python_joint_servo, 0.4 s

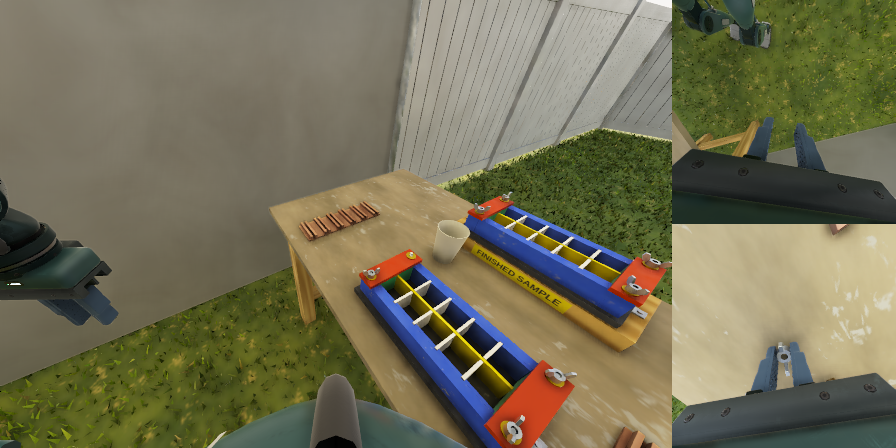R joints 92 95 -118 61 -76 67 -48, 258 -717 39, 1 1 -100, -20 98 1, 18. L joints 120 92 -108 130 -82 101 -140, 299 368 215, -1 0 -100, -2 100 0, 30. Torso joints 455. Base. Head 0 38. Camera 116 0 533, 79 0 -62, 0 -100 0
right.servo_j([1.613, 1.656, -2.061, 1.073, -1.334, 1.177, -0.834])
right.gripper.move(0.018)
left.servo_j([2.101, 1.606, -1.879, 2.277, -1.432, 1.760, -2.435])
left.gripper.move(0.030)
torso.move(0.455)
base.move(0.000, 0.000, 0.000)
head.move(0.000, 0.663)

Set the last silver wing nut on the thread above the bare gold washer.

right.servo_j([1.634, 1.712, -1.880, 1.415, -1.528, 1.319, -0.688])
right.gripper.move(0.000)
left.servo_j([2.101, 1.607, -1.879, 2.277, -1.433, 1.760, -2.435])
